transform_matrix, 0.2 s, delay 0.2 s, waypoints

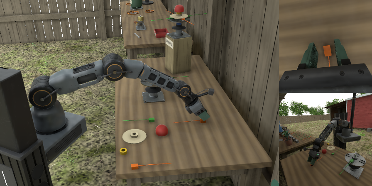R 491 -583 44, 33 -52 -79, -84 -54 0, 41. Base. Camera -745 -894 848, 77 42 -48, 45 -89 -4
matrix: 0.424 -0.843 0.330 0.491 -0.666 -0.537 -0.517 -0.583 0.614 -0.001 -0.790 0.044; gripper: 0.041
base: 0.000 0.000 0.000

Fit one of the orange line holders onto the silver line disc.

matrix: 0.413 -0.851 0.325 0.491 -0.674 -0.526 -0.520 -0.585 0.613 -0.004 -0.790 0.030; gripper: 0.031
base: 0.000 0.000 0.001
